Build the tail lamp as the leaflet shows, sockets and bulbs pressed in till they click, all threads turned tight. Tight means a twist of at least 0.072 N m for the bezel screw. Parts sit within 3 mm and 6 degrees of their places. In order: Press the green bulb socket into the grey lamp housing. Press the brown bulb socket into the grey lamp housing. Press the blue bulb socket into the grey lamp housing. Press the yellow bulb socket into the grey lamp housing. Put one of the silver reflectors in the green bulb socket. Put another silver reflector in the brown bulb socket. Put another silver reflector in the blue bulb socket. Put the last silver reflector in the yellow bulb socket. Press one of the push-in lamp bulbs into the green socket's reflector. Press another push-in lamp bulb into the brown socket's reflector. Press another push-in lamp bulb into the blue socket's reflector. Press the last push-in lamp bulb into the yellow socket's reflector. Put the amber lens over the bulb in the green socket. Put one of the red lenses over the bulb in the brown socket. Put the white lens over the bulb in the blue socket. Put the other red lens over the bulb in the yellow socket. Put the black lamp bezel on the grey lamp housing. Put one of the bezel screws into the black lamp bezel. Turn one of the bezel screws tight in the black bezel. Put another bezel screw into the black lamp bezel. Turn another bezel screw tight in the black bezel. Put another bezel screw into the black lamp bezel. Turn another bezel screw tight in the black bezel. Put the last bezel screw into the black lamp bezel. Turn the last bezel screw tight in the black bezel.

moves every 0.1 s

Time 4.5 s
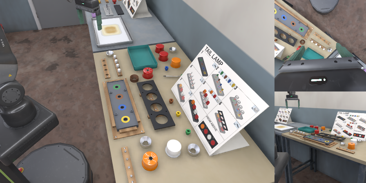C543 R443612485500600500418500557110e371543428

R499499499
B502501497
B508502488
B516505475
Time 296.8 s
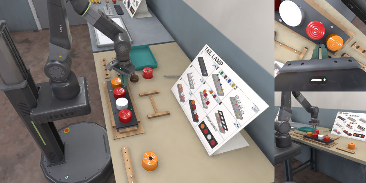C543 R484673447500600500421500562007e426543457

hold
R500500500
R501500499
hold
hold
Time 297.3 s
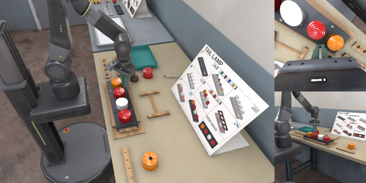C543 R485673447500600500422500562007e427543457

hold
R499505500
R499509500
R499510500
R499509501
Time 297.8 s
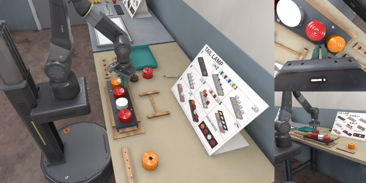C543 R484677447500600500422500562007e430544458

R500508501
R500507500
R499507500
R499506500
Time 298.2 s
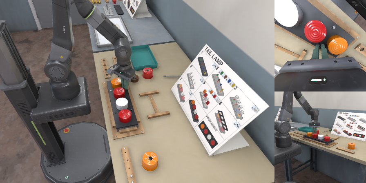C543 R484680447500600500422500562007e433545458

R499504500
hold
hold
R500501500500523500500
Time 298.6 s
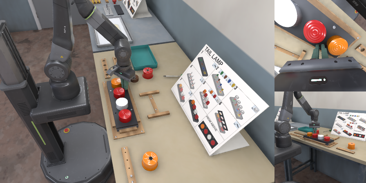C543 R484681447500600500422500562007e434545458

R500501500500546500500
R500501500500555500500
R500501500500556500500
R500501500500557499500
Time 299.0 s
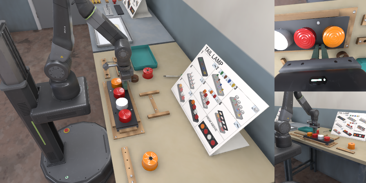C543 R484681447500600500484500599007e434545458

R501501500500557499500
R501501500500556500500
R501501500500556500500
R501501500500556499500
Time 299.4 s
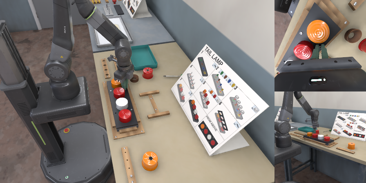C543 R484681447500600500562501578007e434545458

R501501500500556499500
R501501500500556499500
R501501500500557499500
R501501499500557499500
